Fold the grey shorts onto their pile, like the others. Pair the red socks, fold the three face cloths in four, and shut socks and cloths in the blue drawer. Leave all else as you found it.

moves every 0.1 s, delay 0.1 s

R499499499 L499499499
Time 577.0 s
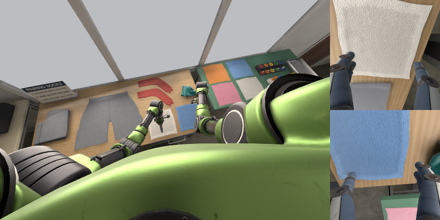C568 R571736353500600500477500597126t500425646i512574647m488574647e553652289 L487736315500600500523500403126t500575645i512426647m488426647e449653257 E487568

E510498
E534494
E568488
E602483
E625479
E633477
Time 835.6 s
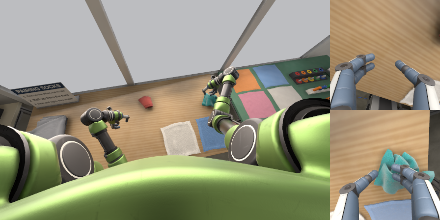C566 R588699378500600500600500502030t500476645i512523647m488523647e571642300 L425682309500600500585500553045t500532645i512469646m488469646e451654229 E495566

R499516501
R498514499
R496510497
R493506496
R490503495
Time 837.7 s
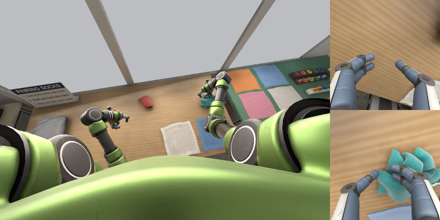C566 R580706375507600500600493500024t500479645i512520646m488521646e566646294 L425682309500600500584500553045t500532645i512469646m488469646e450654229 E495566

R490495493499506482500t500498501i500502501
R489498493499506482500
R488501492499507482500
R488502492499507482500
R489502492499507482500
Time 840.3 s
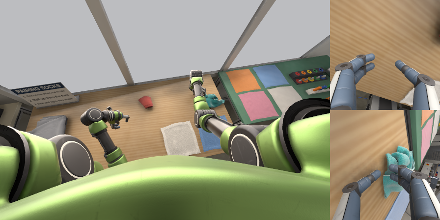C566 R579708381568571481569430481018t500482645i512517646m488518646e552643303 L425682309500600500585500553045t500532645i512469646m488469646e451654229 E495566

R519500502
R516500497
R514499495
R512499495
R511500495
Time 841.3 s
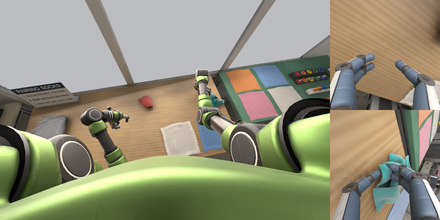C566 R589709382567571479568430480021t500481645i512518647m488518647e556641305 L425682309500600500584500553045t500532645i512469646m488469646e451654229 E495566

R501498499499500496500t500505500i500495500m500495500
R502498499499500494500
R502497499498500493500i500495500m500494500
R502497498499500495500t500505500i500495500m500494500
R502497498500500499500t500505500i500495500m500494500
R502496498501500502500t500505500i500494500m500494500
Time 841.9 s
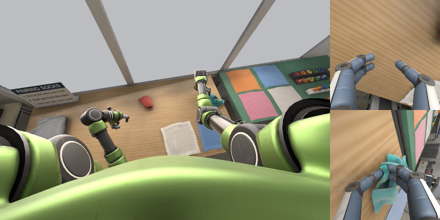C566 R590708382572566478563425481008t500487645i512512647m488512647e555641306 L425682309500600500584500553045t500532645i512469646m488469646e451654229 E495566

R502496498502500504500t500505500i500494500m500494500
R502497498502500505500t500505500i500494500m500494500
R502498499501500504500t500506499i500494499m500493499
R501498499t500507499i500493499m500492499
Rt500505498i500496498m500495498
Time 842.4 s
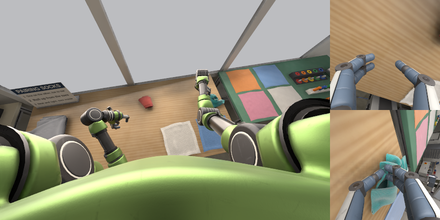C566 R590707381569570479567428480000t500490647i512507648m488507648e556642304 L425682309500600500584500553045t500532645i512469646m488469646e451654229 E495566

Rt500509496i500493497m500492496
R500499499t500511495i500492496m500490495
Rm500490496
Ri500492497
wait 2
R500497499t500515493i500489495m500487494
R500495499t500520490i500485493m500483492
R499489498501500502500
R498484498501500503500
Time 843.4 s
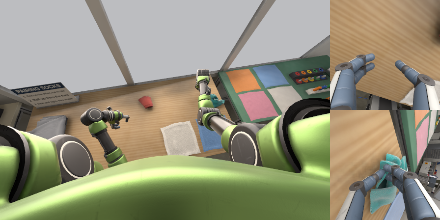C566 R590706381568570479567429480000t500491646i512505647m488506648e556642304 L425682309500600500584500553045t500532645i512469646m488469646e451654229 E495566

R497481497502500505500
R496479496502501505500
R493477494502502507500
R491475492503503509500
R490473491504503511500
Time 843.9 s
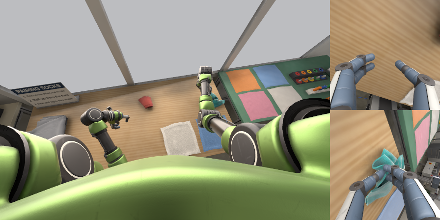C566 R589698380563576480572434477000t500491646i512504647m488506648e557644301 L425682309500600500584500553045t500532645i512469646m488469646e451654229 E495566

R490473490504503512500
R490473490504504512500
R489473490504504512500
R489472491504504511500
R489474491503504511500
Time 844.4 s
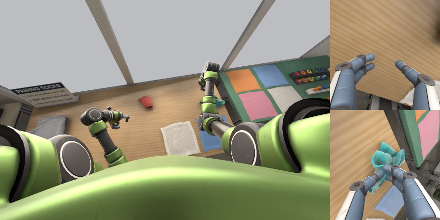C566 R584689377550585483580447471000t500491646i512504647m488506648e558646297 L425682309500600500584500553045t500532645i512469646m488469646e451654229 E495566

R493481493502503508500
hold
hold
R499498499
hold
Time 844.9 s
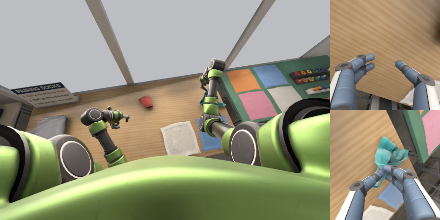C566 R581682375540590484584457466000t500491646i512504647m488505648e559646296 L425682309500600500585500553045t500532645i512469646m488469646e451654229 E495566

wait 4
R500499499
R500496499e500496500 L500496499e500496501
R500490499e500490500 L500490499e500491501
R500482499e500482500 L500482499e500483501
R500475499e500476501 L500475499e499477501
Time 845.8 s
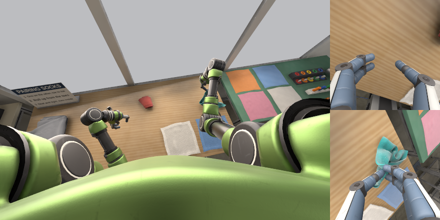C566 R581682375540590484583456466000t500491646i512504647m488505648e559646296 L425682309500600500584500553045t500532645i512469646m488469646e451654229 E495566

R500468499e500472502 L500469499e499474502
R500465499e500471502 L500466499e498473503
R500467499e500471502 L499467499e499473503
R500470499e500472501 L499470499e499473502
R500473499e500472500 L500473499e500473501
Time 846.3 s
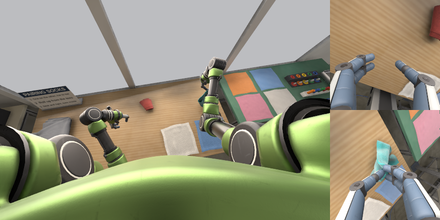C566 R581680375540590484583456466000t500491646i512504647m488505648e559646296 L425680309500600500585500553045t500532645i512469646m488469646e450655229 E495566

R500473499e500473500 L500473499e500473500
R500472498e500473500 L500473499e500473500
R499472498e500472500 L500472499e499473501
R499472498e500472500 L500472499e500472501
R499472499e500472501 L500472499e500472500
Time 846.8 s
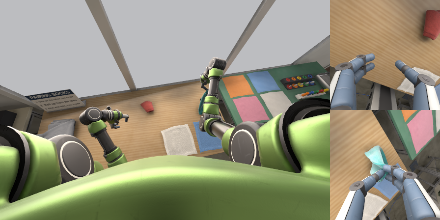C566 R581680375540590484583456466000t500491646i512504647m488505648e559647296 L425680309500600500584500553045t500532645i512469646m488469646e450656229 E495566

R500472499e500472501 L500472499e500472501
R500472499e500472501 L500473499e500472500
R500471499e500472501 L500472499e500472501
R500472499e500472501 L499473499e500472500
R500475499e500472500 L499476499e500472499
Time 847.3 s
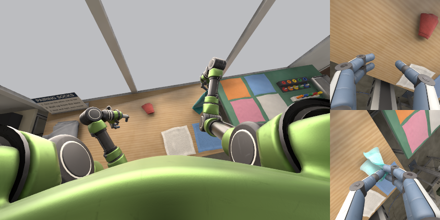C566 R581681375540590484583456466000t500491646i512504647m488505648e559647296 L425680309500600500584500553045t500532645i512469646m488469646e450656229 E495566

R500481499e500476499 L499482499e501475499
L500489499e501483499
hold
hold
hold
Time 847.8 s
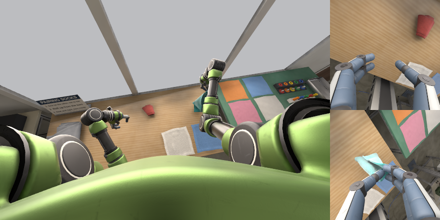C566 R581683375540590483583456466000t500491646i512504647m488505648e559646296 L425682309500600500584500553045t500532645i512469646m488469646e451654229 E495566

hold
hold
hold
hold
hold
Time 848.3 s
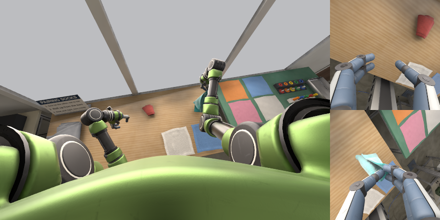C566 R581683375540590484583456466000t500491646i512504647m488505648e559646296 L425682309500600500585500553045t500532645i512469646m488469646e451654229 E495566

hold
hold
hold
hold
hold
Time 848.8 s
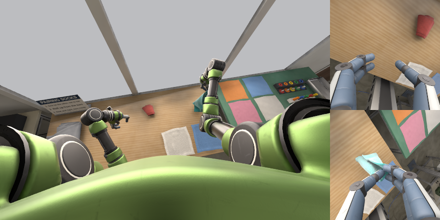C566 R581683375540590484583456466000t500491646i512504647m488505648e559646296 L425682309500600500584500553045t500532645i512469646m488469646e451654229 E495566

R496488497505502504500
R493478496510504508500
R490470494514506512500
R489468494515507514500
R488468493515507514500
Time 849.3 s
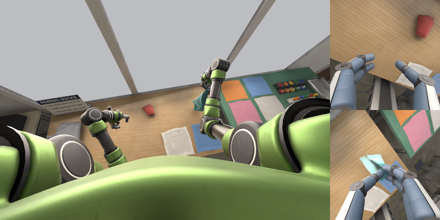C566 R579676374532594492585468459000t500491646i512504647m488505648e559648293 L425682309500600500585500553045t500532645i512469646m488469646e451654228 E495566

R486470493514507514500
R478475491512506512500
R469481489510505510500
R462487487508504508500
R458490486506503507500
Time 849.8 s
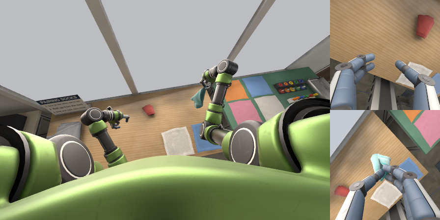C566 R569666371514599508584492447000t500491646i512504647m488505648e558651284 L425682309500600500584500553045t500532645i512469646m488469646e450654229 E495566

R457492485506502506500
R457493485505502506500
R457493485505502506500
R457493485505503506500
R457493485505503506500
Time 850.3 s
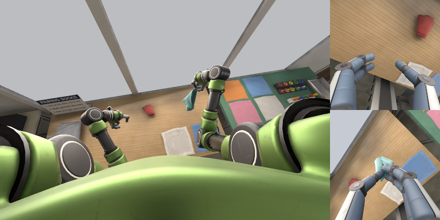C566 R551663366507599515583503444000t500491646i512504647m488505648e554654275 L425682309500600500585500553045t500532645i512469646m488469646e451654229 E495566

R457494485505503506500
R457493485506502507500
R457494485506502507500
R458493485505502507500
R460494486505502506500
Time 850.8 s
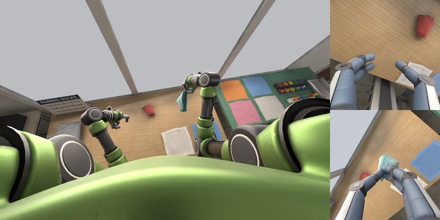C566 R535661362500598522580513442000t500491646i512503647m488505648e551655267 L425682309500600500585500553045t500532645i512469646m488469646e451654229 E495566

R471495489
R484497494502501502500
hold
R499499499
hold
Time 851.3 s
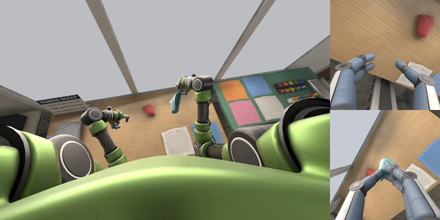C566 R526659359496597525579519441000t500491646i512503647m488505648e550656263 L425682309500600500584500553045t500532645i512469646m488469646e451654229 E495566

hold
hold
hold
hold
hold
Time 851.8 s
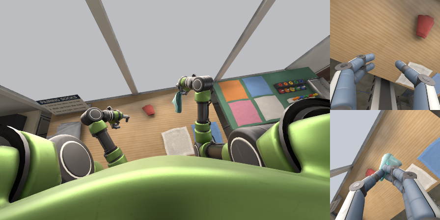C566 R526659359496597525579519441000t500491646i512503647m488505648e550656262 L425682309500600500584500553045t500532645i512469646m488469646e451654229 E495566

hold
hold
hold
hold
hold
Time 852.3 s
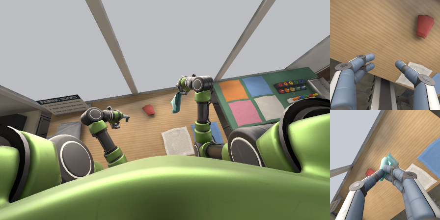C566 R526660359496597525579519441000t500491646i512503647m488505648e550656262 L425682309500600500585500553045t500532645i512469646m488469646e451654229 E495566

hold
hold
hold
hold
hold
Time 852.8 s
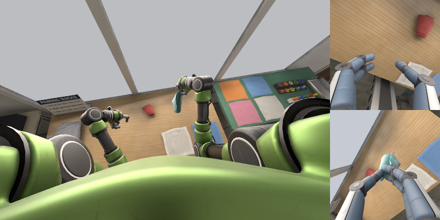C566 R526660359496597525579519441000t500491646i512503647m488505648e550656262 L425682309500600500585500553045t500532645i512469646m488469646e451654229 E495566

hold
hold
hold
hold
hold
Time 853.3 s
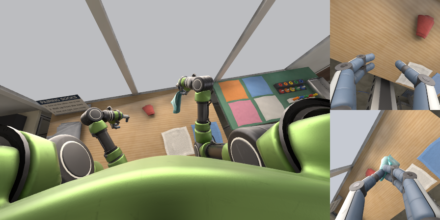C566 R526660359496597525579519441000t500491646i512503647m488505648e550656262 L425682309500600500584500553045t500532645i512469646m488469646e451654229 E495566

hold
hold
hold
hold
hold
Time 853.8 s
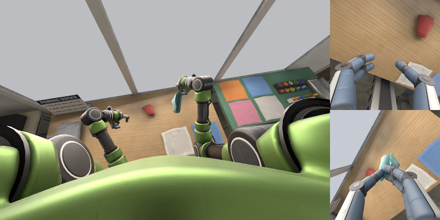C566 R526660359496597525579519441000t500491646i512503647m488505648e550656262 L425682309500600500584500553045t500532645i512469646m488469646e451654229 E495566

hold
hold
hold
hold
hold
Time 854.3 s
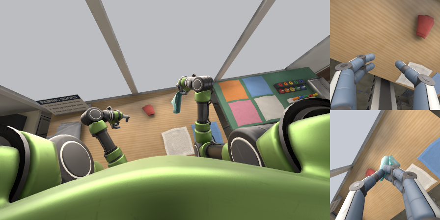C566 R526660359496597525579519441000t500491646i512503647m488505648e550656262 L425682309500600500584500553045t500532645i512469646m488469646e451654229 E495566

hold
hold
hold
hold
hold
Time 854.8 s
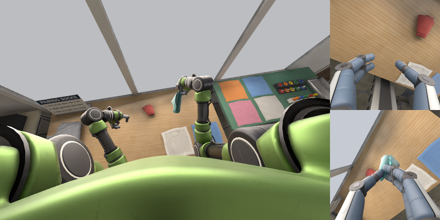C566 R526660359496597525579519441000t500491646i512503647m488505648e550656262 L425682309500600500585500553045t500532645i512469646m488469646e451654229 E495566

hold
hold
hold
hold
hold
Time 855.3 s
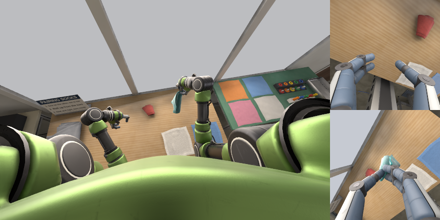C566 R526660359496597525579519441000t500491646i512503647m488505648e550656262 L425682309500600500584500553045t500532645i512469646m488469646e451654229 E495566

hold
hold
hold
hold
hold
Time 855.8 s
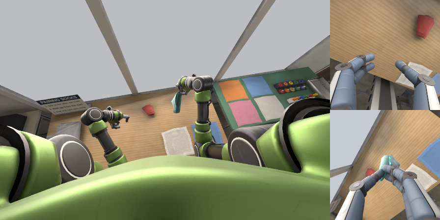C566 R526660359496597525579519441000t500491646i512503647m488505648e550656262 L425682309500600500584500553045t500532645i512469646m488469646e451654229 E495566

hold
hold
hold
hold
hold
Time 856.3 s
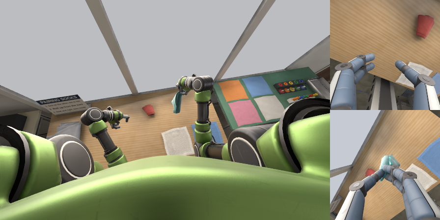C566 R526660359496597525579519441000t500491646i512503647m488505648e550656262 L425682309500600500584500553045t500532645i512469646m488469646e451654229 E495566

hold
hold
hold
hold
hold
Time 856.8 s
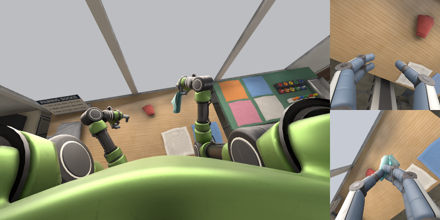C566 R526660359496597525579519441000t500491646i512503647m488505648e550656262 L425682309500600500585500553045t500532645i512469646m488469646e451654229 E495566

hold
hold
hold
L519502503505503501500t500496500i500505500m500505500
L537504507510506502500
L553506509514509503500t500496500i500505500m500505500
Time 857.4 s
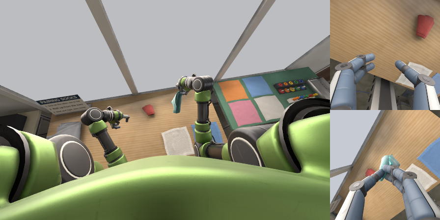C566 R526660359496597525579519441000t500491646i512503647m488505648e551656262 L427683310500600502585499552041t500530645i512471646m488471646e451654225 E495566

L558506510516510503500t500496500i500505500m500505500
L559506511516510503500t500496500i500504500m500504500
L559506512516510503500t500500501i500501500m500501500
L558507513516511503500t500494499i500505499m500505499
L558507513516511503500t500498500i500501500m500501500
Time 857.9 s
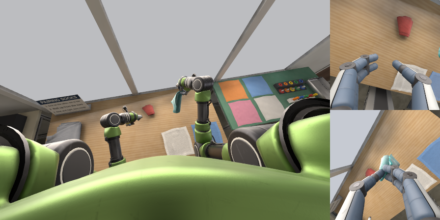C566 R526660359496597525579519441000t500491646i512503647m488505648e550656263 L450685315496597522592494540032t500526646i512477646m488477646e443650211 E495566

L559507512516511503500t500494498i500504499m500504499
L559507512517510503500t500501501i500499501m500499501
L560506511517509503500t500501501
L560507510517508504500
L560506510517507504500
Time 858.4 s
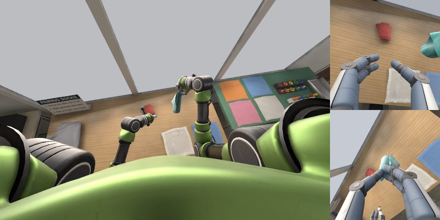C566 R526660359496597525579519441000t500491646i512503647m488505648e550656263 L473688321496590544597493525027t500523646i512478647m488478647e427649213 E495566

L561507510517506505500
L561506510518506505500
L561506510518506505500
L561506509518506505500
L561506509517506505500
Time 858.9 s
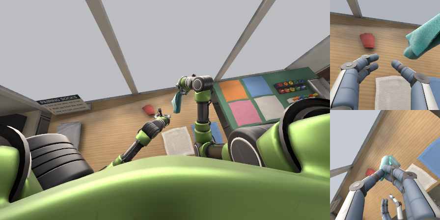C566 R526660359496597525579519441000t500491646i512503647m488505648e550656262 L497691326493576564599495516028t500523646i512478647m488478647e423653228 E495566

L560506509517506505500
L557505509516506505500
L541504506512504503500
hold
hold
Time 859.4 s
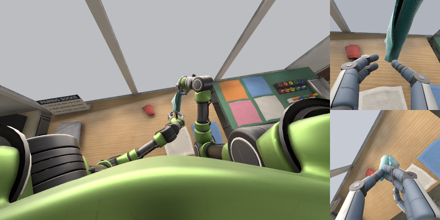C566 R526660359496597525579519441000t500491646i512503647m488505648e550656262 L519693330494561579600500508028t500523646i512478647m488478647e431656239 E495566

hold
hold
hold
hold
hold
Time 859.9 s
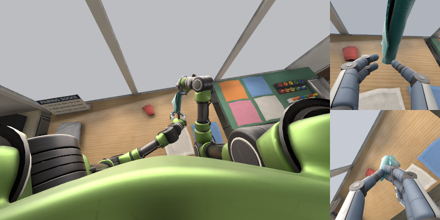C566 R526660359496597525579519441000t500491646i512503647m488505648e550656262 L520693330494560580600499508028t500523646i512478647m488478647e432656240 E495566

hold
hold
hold
hold
hold
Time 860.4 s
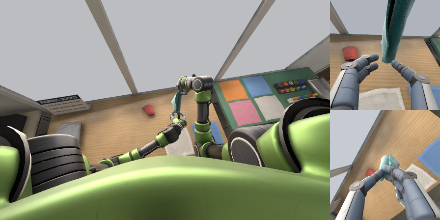C566 R526660359496597525579519441000t500491646i512503647m488505648e550656262 L520693330494560580600499508028t500523646i512478647m488478647e432656240 E495566

hold
hold
hold
hold
hold
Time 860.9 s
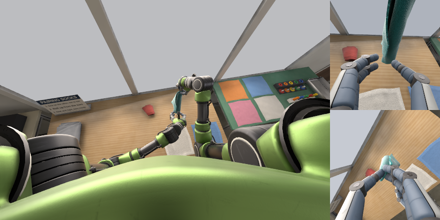C566 R526660359496597525579519441000t500491646i512503647m488505648e550656262 L520693330494560580600499508028t500523646i512478647m488478647e432656240 E495566

hold
hold
hold
hold
hold
